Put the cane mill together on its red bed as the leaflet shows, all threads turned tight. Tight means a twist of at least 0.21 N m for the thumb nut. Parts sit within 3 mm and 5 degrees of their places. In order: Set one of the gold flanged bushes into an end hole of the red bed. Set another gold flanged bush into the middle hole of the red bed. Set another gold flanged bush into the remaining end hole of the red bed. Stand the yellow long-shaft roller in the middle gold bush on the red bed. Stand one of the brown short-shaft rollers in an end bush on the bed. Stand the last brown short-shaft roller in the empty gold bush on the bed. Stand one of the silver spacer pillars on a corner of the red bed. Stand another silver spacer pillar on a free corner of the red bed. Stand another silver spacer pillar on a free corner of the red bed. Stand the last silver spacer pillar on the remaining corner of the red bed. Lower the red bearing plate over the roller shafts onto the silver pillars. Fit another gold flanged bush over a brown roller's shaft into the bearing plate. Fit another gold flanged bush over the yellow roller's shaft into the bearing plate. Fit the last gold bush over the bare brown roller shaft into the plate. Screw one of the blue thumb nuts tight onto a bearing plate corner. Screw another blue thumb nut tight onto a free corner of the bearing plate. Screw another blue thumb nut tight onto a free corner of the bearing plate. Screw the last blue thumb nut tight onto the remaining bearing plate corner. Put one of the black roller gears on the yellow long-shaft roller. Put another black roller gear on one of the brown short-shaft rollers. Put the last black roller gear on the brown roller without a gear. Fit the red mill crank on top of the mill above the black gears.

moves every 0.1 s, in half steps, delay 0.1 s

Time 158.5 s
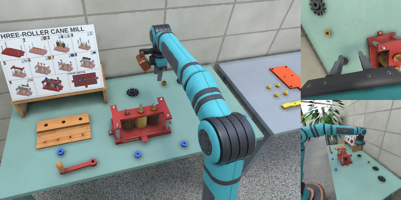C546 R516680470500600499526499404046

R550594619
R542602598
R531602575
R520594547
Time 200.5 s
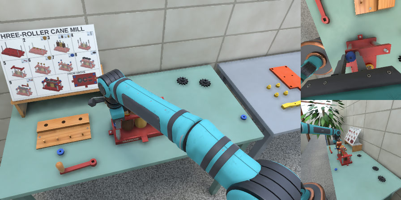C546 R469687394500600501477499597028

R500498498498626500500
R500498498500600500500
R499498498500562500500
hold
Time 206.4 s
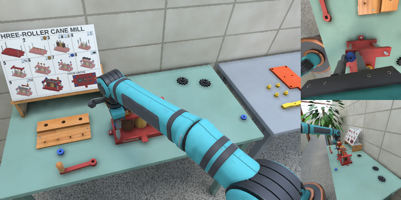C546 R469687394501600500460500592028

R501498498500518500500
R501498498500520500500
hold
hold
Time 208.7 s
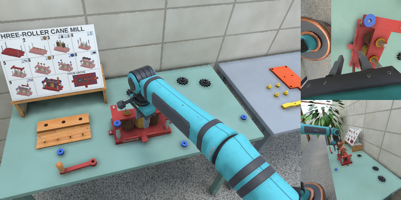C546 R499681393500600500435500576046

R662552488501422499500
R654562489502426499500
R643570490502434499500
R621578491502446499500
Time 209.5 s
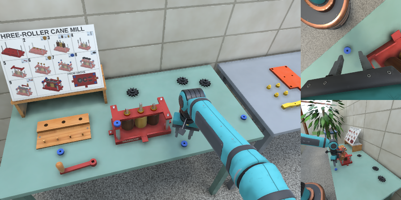C546 R543703390499600500401499516046

hold
hold
R502500498500500500500
hold
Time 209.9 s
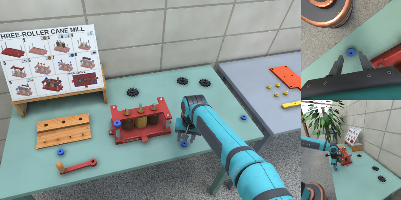C546 R545709390500600500401500514046

hold
R500510500
R500522500500502500500
R500532500
R502536498
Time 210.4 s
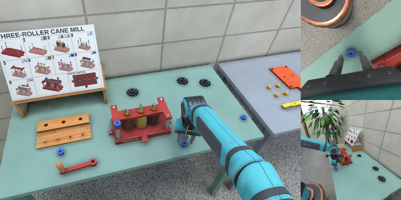C546 R545711390500600500401500515046

R502530498
R502520498
R500510498
hold
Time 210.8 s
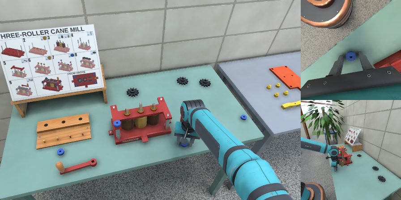C546 R545716390500600500401500515046

hold
R502498498500500500460
R502498498500500500460
R502498498500500500460
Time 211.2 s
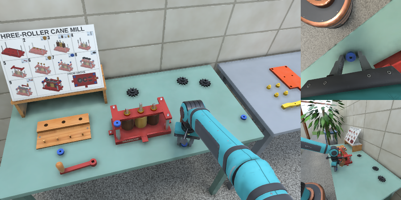C546 R545717390500600500401500515032

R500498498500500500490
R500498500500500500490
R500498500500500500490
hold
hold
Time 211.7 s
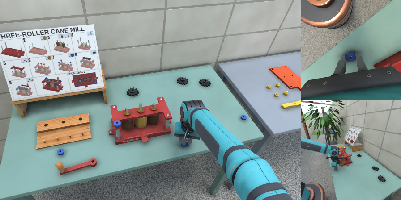C546 R545717390500600499401500515028

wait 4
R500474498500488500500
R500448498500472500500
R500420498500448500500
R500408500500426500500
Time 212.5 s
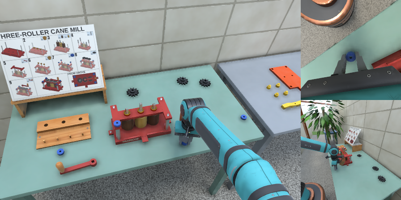C546 R545712390500600499400500506028

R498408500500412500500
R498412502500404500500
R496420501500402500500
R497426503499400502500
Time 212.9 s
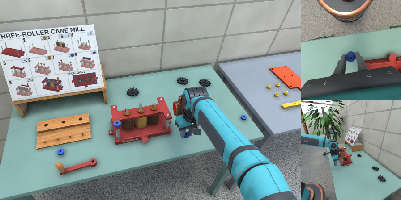C546 R545698390501600500409500459029

R495430504499400502500
R495434504500400500500
R493436504500400500500
R492436506500400500500
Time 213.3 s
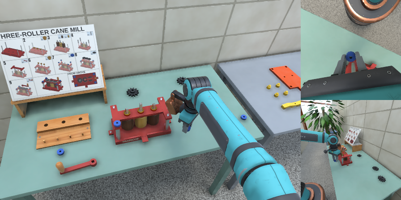C546 R544686391500600500445500416028

R490438508500402500500
R489440511500402500500
R486442511500400500500
R485442515500400500500
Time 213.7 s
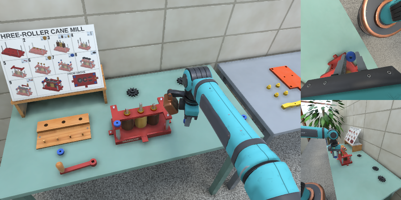C546 R542677393500600500498500400028

R481446519500402500500
R477450522500406500500
R472460526498410499500
R467470530500412500500
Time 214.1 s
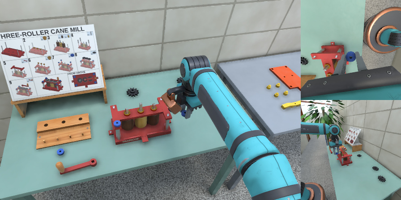C546 R539668396500600500551500414028

R460486538500410500500
R454500542500408500500
R452516545500408500500
R454534543500410500500
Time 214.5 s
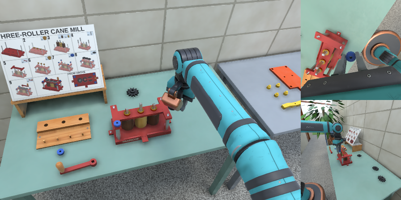C546 R532666403500600500587500450028

R461554535500416500500
R469570527501426502500
R481574516500448502500
R489566507
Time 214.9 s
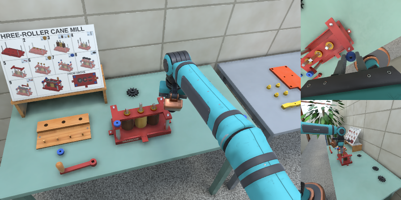C546 R526675409500600500600500494028

R496542502500488500500
hold
hold
hold
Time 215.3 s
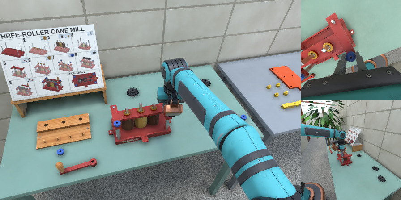C546 R525682409500600500600500503028

hold
R500500498
R500504498
R502508498
R502508496
R502510496
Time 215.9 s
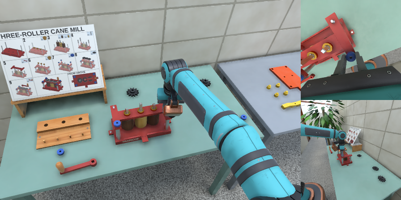C546 R525684409500600500600500503028

R500510498
R500508498
hold
R500498498
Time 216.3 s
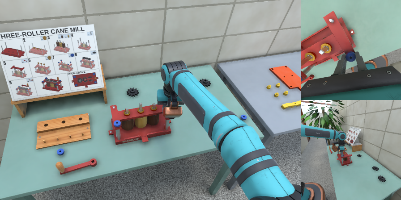C546 R525685409500600500600500503028

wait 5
R502498498502524500500
R502498498502552500500
R502498500502588500500
R502498500500616500500
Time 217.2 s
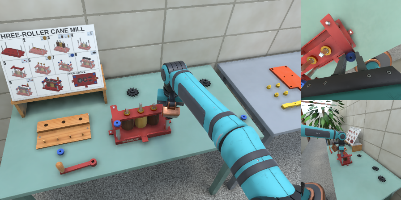C546 R525685409500600500599500487028

R502498500500636500500
R502498499502644499500
R502498499502646499500
R501498499501648499500
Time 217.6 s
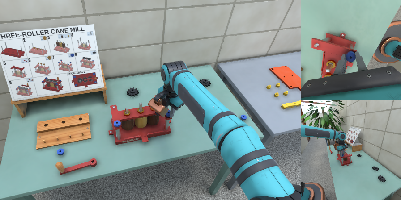C546 R525685409500600500564500423028

R503498499501648498500
R503498499501648498500
R502498498500646498500
R502498500500646498500
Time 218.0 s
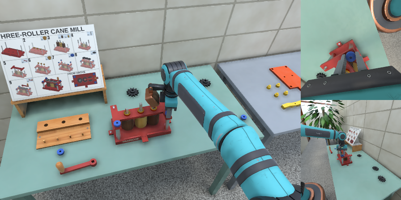C546 R525685409500600500486500401028

R502498500500646498500
R502498499499646498500
R502498499500646500500
R501498498500646500500
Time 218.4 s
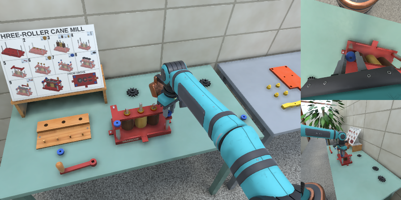C546 R525685409500600500418500443028

R501498498500648500500
R503498499500648500500
R502498498500646500500
R502498498500646500500
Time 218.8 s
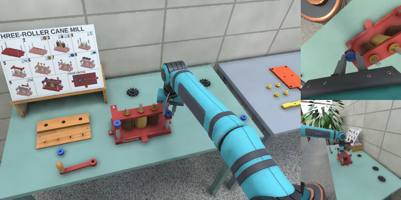C546 R525685409500600500402500522028

R502498499500646500500
R502498499500648500500
R501498499500646500500
R501498498500646500500
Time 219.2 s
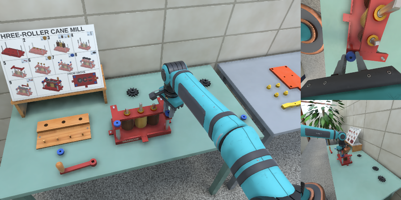C546 R525685409500600500450500587028

R500498500500646500500
R500498500500648500500
R500498500500648500500
R500498500500642500500
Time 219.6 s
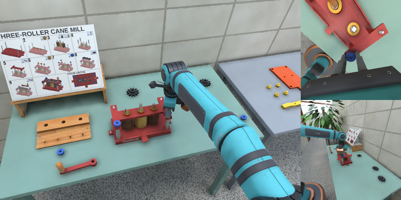C546 R525686409500600500530500595028

R500498500500624500500
R500498500500598500500
R500498500500562500500
hold
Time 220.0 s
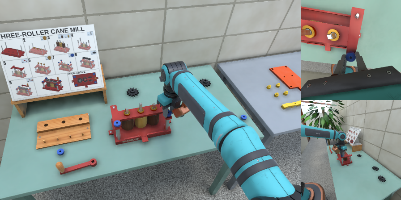C546 R525686409500600500583500556028

hold
hold
hold
R501498498
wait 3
R501498498500500500500
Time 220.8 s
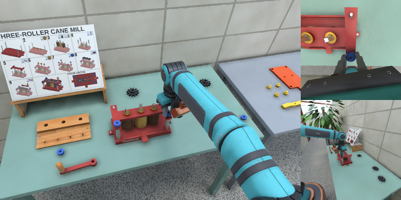C546 R525686409500600500588500548028

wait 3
R501498498500496500510
R501498498500478500509
R500498500500452500500
R500498500500418500500
R500498500500390500500
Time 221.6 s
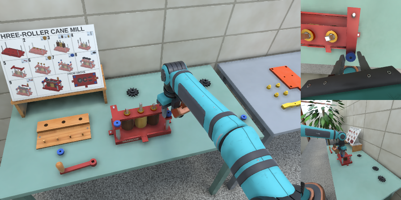C546 R525686409500600500582500557038

R501498499501372501500
R500498497501366502500
R501498497500362500500
R501498497500362500500
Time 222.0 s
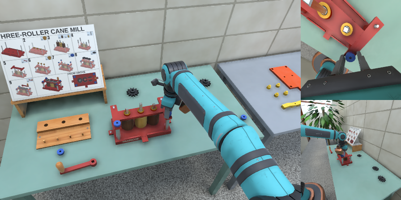C546 R525686410499600500530500595037

R500498498500362500500
R500498498502362500500
R501498498502362501500
R501498498502362501500
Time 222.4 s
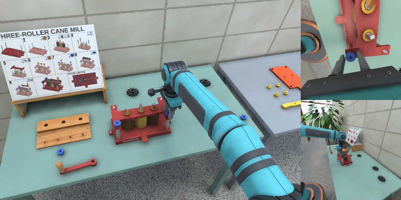C546 R525686410500600499454500589037

R500498497500362500500
R500498497500362500500
R501496497500360500500
R501496497500360500500
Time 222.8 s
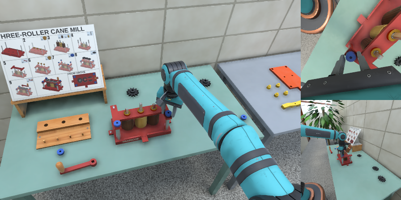C546 R525686410500600499405500531037

R502496498500362500500
R500498498500362500500
R501498498500362500500
R501498498499362502500
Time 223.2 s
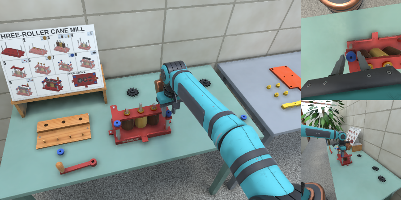C546 R525686410501600499411500455037

R501498498499362502500
R500498497500362500500
R499498498500362500500
R499498498500362500500
